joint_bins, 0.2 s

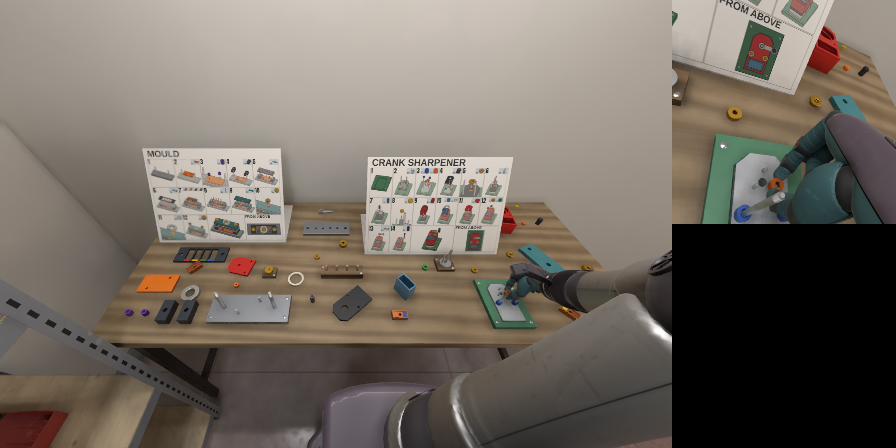R joints 74 20 18 117 53 24 -78, 371 -310 818, 5 11 -99, 92 -40 0, 2, tips 14 34 124, 16 57 125, 7 45 62, -10 43 56, -22 42 51. Torso joints 529. Base. Head 0 45. Camera 22 152 1418, 71 0 -71, 0 -100 0

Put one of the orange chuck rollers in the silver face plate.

129 128 128 128 129 128 127 0 129 129 128 128 128 128 128 128 128 128 128 128 128 128 128 128 128 128 128 128 128
